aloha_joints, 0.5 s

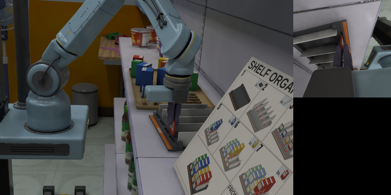R joints 10 33 -46 101 9 68 -2, 425 -332 71, 0 0 -100, -99 -10 0, 4. Torso joints 541. Base. Camera 251 -1193 413, 11 94 -31, 99 -10 6
[0.179, 0.579, -0.806, 1.768, 0.160, 1.185, -0.029, 0.05, 0.541, 0.000, 0.000, 0.000]

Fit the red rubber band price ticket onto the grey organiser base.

[0.179, 0.590, -0.801, 1.785, 0.184, 1.146, -0.025, 0.00, 0.541, 0.000, 0.000, 0.000]
